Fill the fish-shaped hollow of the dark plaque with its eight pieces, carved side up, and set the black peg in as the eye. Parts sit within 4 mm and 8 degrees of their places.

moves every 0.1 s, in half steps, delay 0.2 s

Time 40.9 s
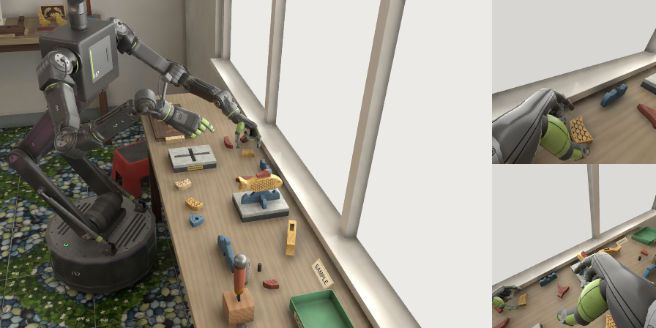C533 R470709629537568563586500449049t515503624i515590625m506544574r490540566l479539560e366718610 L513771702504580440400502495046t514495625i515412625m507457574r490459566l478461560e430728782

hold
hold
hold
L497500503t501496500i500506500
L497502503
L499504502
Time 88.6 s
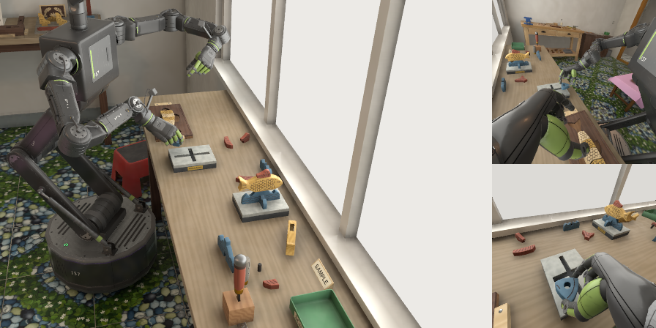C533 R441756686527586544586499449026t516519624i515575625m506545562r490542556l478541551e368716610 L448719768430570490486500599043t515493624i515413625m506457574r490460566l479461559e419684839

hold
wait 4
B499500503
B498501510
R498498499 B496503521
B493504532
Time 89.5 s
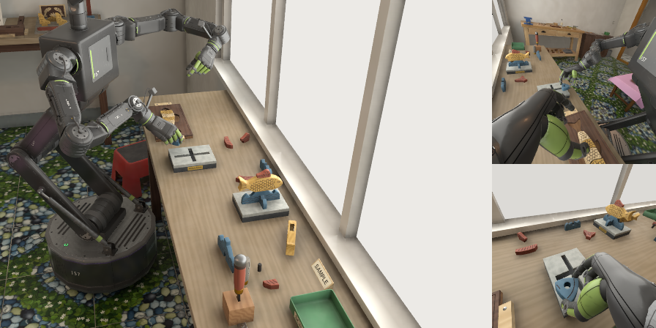C533 R440756687526586544586500449026t516519624i515575625m506545562r490542556l478541551e369716611 L448719768430570490486500599043t515493624i515413625m506457574r490460566l479461559e419684839

B491505543
B489506552
B488507560
B486507567
B485508571
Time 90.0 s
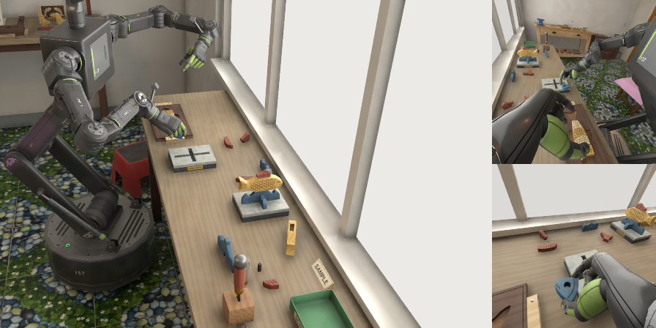C533 R442756701521586547591500459026t516519624i515575625m506545562r490542556l478541551e381716619 L440719782431570482475500597043t515493624i515413625m506457574r490460566l479461559e400684852

B484508575
B484508578
B484508578
B483509577
B484508573
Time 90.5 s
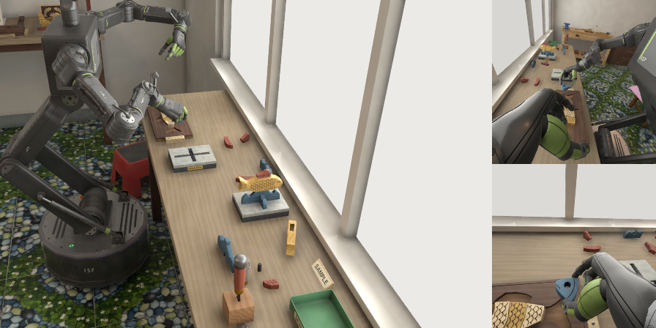C533 R438756738507586551599500487026t516519624i515575625m506545562r490542556l478541551e402716639 L412719815440570462448500585043t515493624i515413625m506457574r490460566l479461559e357684869

B485508569
B487507563
B489506556
B491505547
B492504537
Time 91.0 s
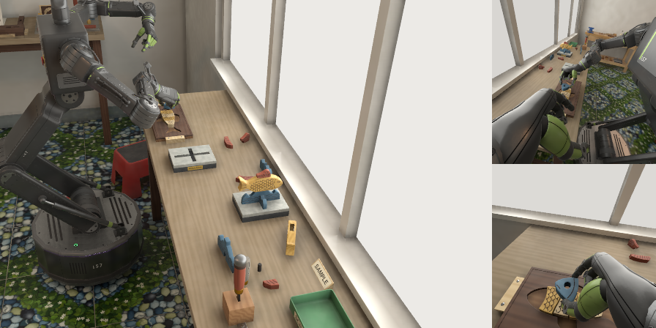C533 R425756769493586551599500515026t516519624i515575625m506545562r490542556l478541551e417716665 L379719837452570447426500568043t515493624i515413625m506457574r490460566l479461559e312684874

B494503527
B497502516
hold
hold
hold
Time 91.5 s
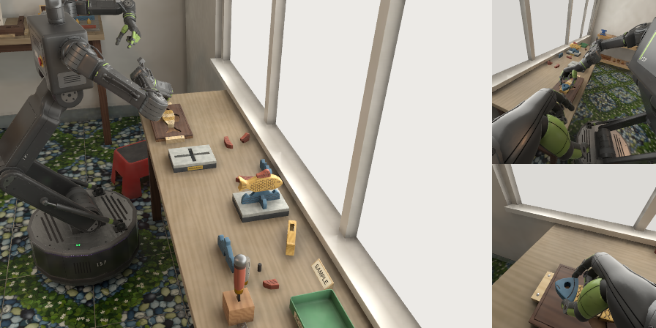C533 R416756782486586549596500527026t516519624i515575625m506545562r490542556l478541551e422716678 L362719844459570442418500558043t515493624i515413625m506457574r490460566l479461559e291684872

hold
hold
hold
hold
hold
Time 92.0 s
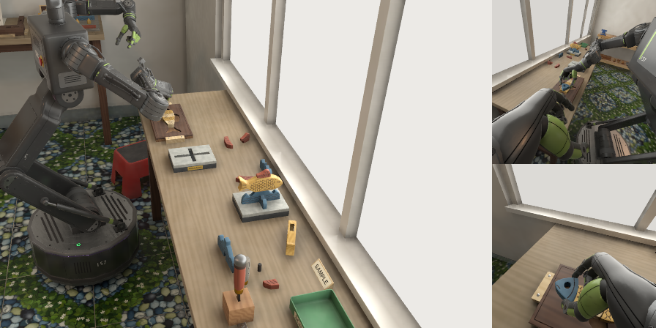C533 R416756782486586549596500527026t516519624i515575625m506545562r490542556l478541551e422716678 L362719844459570442418500558043t515493624i515413625m506457574r490460566l479461559e291684872

R504514500501500498500
R506530501
R504538498502500497500
R498534492
R498520492
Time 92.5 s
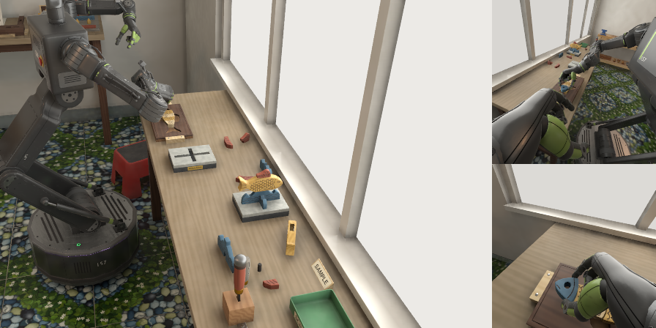C533 R417760783487586550596499528026t516519624i515575625m506545562r490542556l478541551e421718678 L362719844459570442418500558043t515493624i515413625m506457574r490460566l479461559e291684872

hold
R499500497
hold
R500498500
R505500503501500498500
R511502509
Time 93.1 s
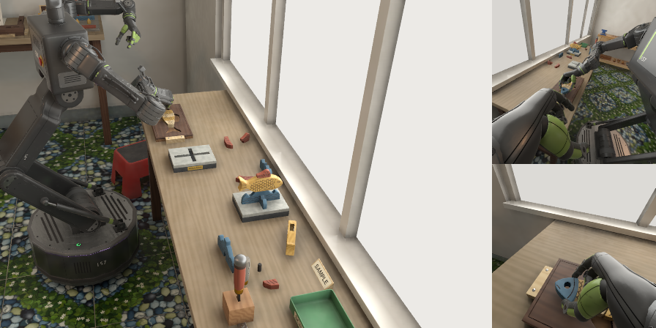C533 R417764782488586550596498527026t516519624i515575625m506545562r490542556l478541551e419720677 L362719844459570442418500558043t515493624i515413625m506457574r490460566l479461559e291684872

R511502509501498498500
R507500507
R503502502501500498500
R501504498
R500510493
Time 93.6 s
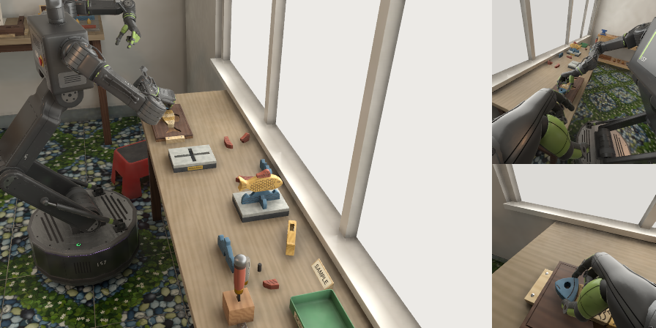C533 R419765784489586550596496528026t516519624i515575625m506545562r490542556l478541551e420721678 L362719844459570442418500558043t515493624i515413625m506457574r490460566l479461559e291684872

R501516491
R501516494e499500497
R501512498
R501508498
R498508499
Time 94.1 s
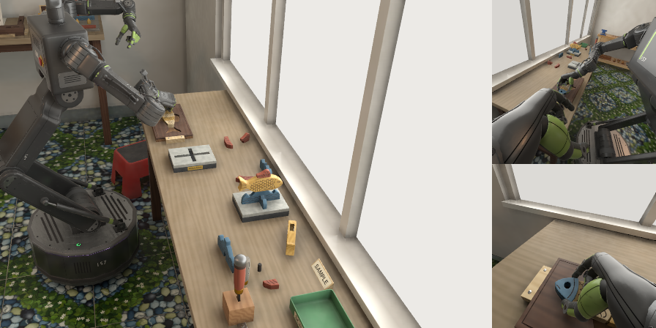C533 R420769784489586551596496528026t516519624i515575625m506545562r490542556l478541551e419722677 L362719844459570442418500558043t515493624i515413625m506457574r490460566l479461559e291684872

R499506497
hold
hold
hold
Rt499508499i501492499
R498500499t500503500i500497500
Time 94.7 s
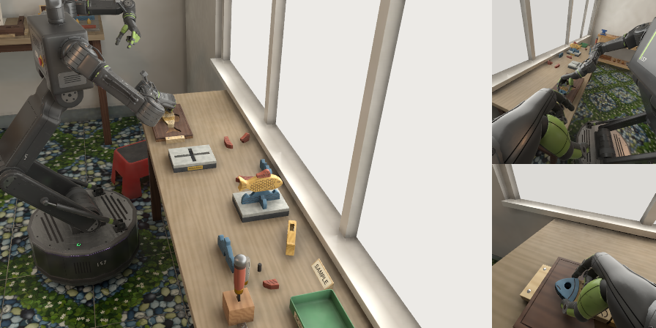C533 R420770784489585551596496528026t517518624i515574625m506545562r490542556l478541551e419722677 L362719844459570442418500558043t515493624i515413625m506457574r490460566l479461559e291684872

R499498497t500499500i500501500
R499496497t500497500i500503500
R498490499t500495500i500505500
R498482499t499482500i500517500m500499505r500500503l500500503
R499472497t499481500i500519500m500499506r500499504l500499503
R503466495500502500500t499486500i500514500m500501507r500498507l501498506
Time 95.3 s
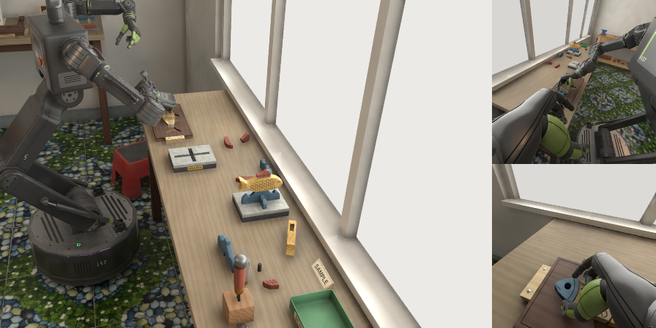C533 R420769784489586550596496528031t517516624i515578625m506545562r490542556l478541551e419722678 L362719844459570442418500558043t515493624i515413625m506457574r490460566l479461559e291684872

R516470482502512501500m500500506l500499504
R534480464502524501500m500500505r500500504l500500503e501486479
R549488446502536501500m500499504r500500502l500500502e497486470
R562490433502544501500r500500502
R573494423503552499500
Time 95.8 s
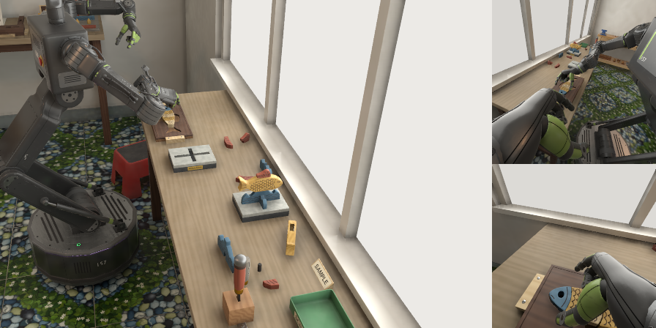C533 R424763780493585552598496519058t516497624i515596626m506544572r490540564l478540557e420719675 L362719844459570442418500558043t515493624i515413625m506457574r490460566l479461559e291684872

R578498419503556499500l500500501
R580500415503558499500r500500501e492490474
R582498416503558499500e496488479
R582498416503558499500e497492486
R581500418503558499500e498496492
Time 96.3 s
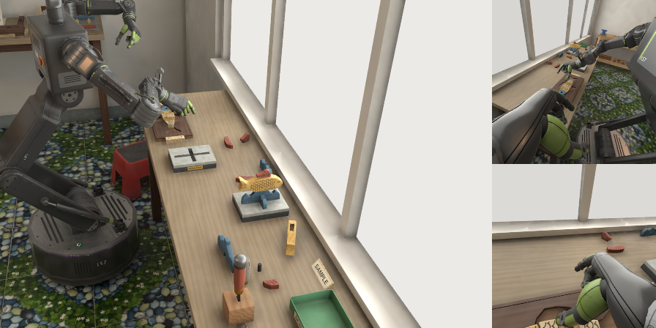C533 R444761759518584552596497471057t515497624i515596626m506544574r490540566l478540559e417716666 L362719844459570442418500558043t515493624i515413625m506457574r490460566l479461559e291684872

R580500420504558498500e499498497
R581500421504558498500e501500505
R580502422501558498500e506502513
R578506426501556498500e507506519
R572508436502548497500e508508521
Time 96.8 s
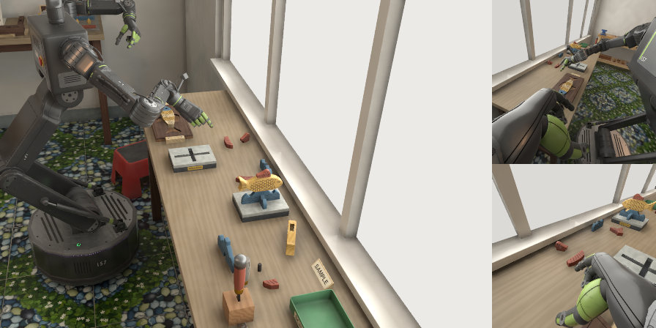C533 R468761736544581537566498425057t515497624i515596626m506544574r490540566l478540559e416715663 L362718844459570442418500558043t515493624i515413625m506457574r490460566l479461559e291684872

R561510446500540496500
R546512463499528497500
R533514476501518498500
R517508487500510500500
hold
